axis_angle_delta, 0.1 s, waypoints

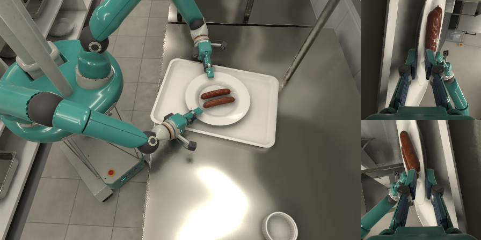R 540 303 31, 0 94 -33, 0 -33 -94, 15. L 443 469 30, 82 -47 -33, 29 -17 94, 13. Camera 826 -35 778, -36 32 -87, 67 74 -1

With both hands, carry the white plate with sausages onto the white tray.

right position: 0.0 -1.0 0.4; rotation: -1.00 -0.01 -0.09 1.1; gripper: 1.2
left position: -0.9 0.6 0.3; rotation: 0.29 0.87 -0.39 0.8; gripper: 1.2
